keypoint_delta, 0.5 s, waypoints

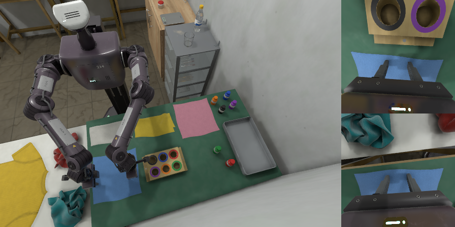R -373 982 108, 0 100 0, -24 0 97, 47. L -172 982 155, 0 100 0, 23 0 -97, 52. Base. Camera 996, 3 89 46, 100 -3 0

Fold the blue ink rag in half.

R500502500498499507502499492 L500503500496500512501499488 B500500500
